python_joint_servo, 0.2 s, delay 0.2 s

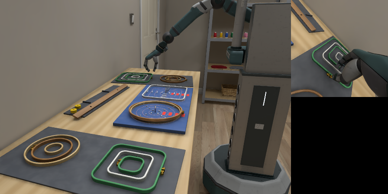R joints -94 55 79 12 0, -7 685 69, 0 -4 -100, -7 100 -4, 21, tips 15 29 125, 21 65 125, 4 65 125. Torso joints 649. Base. Camera -1439 364 400, 91 23 -34, 24 -97 0
arm.servo_j([-1.647, 0.954, 1.376, 0.201, 0.002])
arm.gripper.move(0.021)
arm.move_thumb(0.015, 0.029, 0.125)
arm.move_index(0.021, 0.065, 0.125)
arm.move_middle(0.004, 0.065, 0.125)
torso.move(0.649)
base.move(0.000, 0.000, 0.000)

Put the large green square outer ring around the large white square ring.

arm.servo_j([-1.648, 1.046, 1.356, 0.117, 0.007])
